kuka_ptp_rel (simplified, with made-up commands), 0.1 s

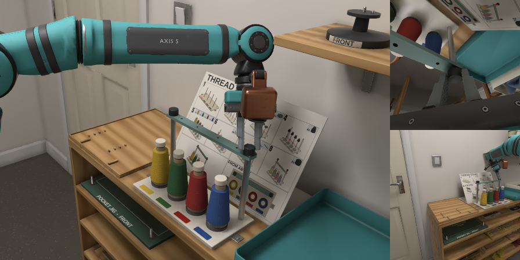R joints 44 13 79 -25 93 102, 511 -564 222, -36 -24 -90, 56 -83 0, 26. Camera -222 -841 648, 77 44 -46, 52 -86 4

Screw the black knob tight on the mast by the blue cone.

PTP_REL {A1 -0.02, A2 -0.03, A3 0.05, A4 -0.03, A5 0.03, A6 0.05}
GRIP(35.9)
